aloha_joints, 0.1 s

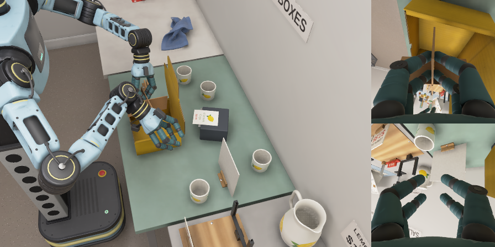R joints 32 63 -52 128 13 -93 -9, 487 -333 234, 60 -45 -66, 49 86 -14, 24, tips 19 -20 131, 19 20 131, -19 20 131, -19 -20 131. L joints 50 21 -65 93 71 -77 -109, 430 -43 166, -9 -45 -89, 97 15 -18, 0, tips 19 6 130, 19 -6 131, -19 -7 131, -19 6 131. Torso joints 833. Base. Camera 365 -962 1107, 15 61 -78, 97 -25 0
[0.868, 0.366, -1.140, 1.617, 1.234, -1.344, -1.898, 0.00, 0.019, 0.006, 0.130, 0.019, -0.006, 0.131, -0.019, -0.007, 0.131, -0.019, 0.006, 0.131, 0.562, 1.105, -0.916, 2.231, 0.231, -1.622, -0.166, 0.21, 0.019, -0.020, 0.131, 0.019, 0.020, 0.131, -0.019, 0.020, 0.131, -0.019, -0.020, 0.131, 0.833, 0.000, 0.000, 0.000]

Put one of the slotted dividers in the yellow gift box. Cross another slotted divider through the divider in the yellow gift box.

[0.917, 0.284, -1.200, 1.529, 1.175, -1.334, -2.026, 0.00, 0.019, -0.012, 0.119, 0.019, 0.026, 0.109, -0.019, 0.027, 0.107, -0.019, -0.028, 0.107, 0.684, 1.067, -0.766, 2.085, 0.750, -1.705, -0.428, 0.21, 0.019, -0.020, 0.130, 0.019, 0.019, 0.131, -0.019, 0.020, 0.131, -0.019, -0.019, 0.131, 0.833, 0.000, 0.000, 0.000]
